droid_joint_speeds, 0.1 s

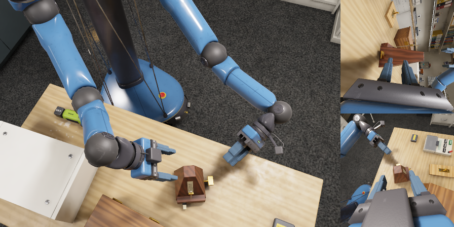R joints -6 68 65 38 -109 -44, 732 -16 297, 21 61 -76, 94 -33 0, 64. L joints 15 54 46 70 -92 168, 752 182 133, 27 -90 -34, -26 -41 87, 27. Torso joints 473. Camera 943 -50 1062, -42 11 -90, 39 92 -7

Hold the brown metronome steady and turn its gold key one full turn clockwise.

[0.00, 0.00, 0.02, 0.00, -0.01, 0.01, 0.32, 0.00, 0.01, 0.01, 0.00, 0.00, 0.01, 0.71, -0.102]
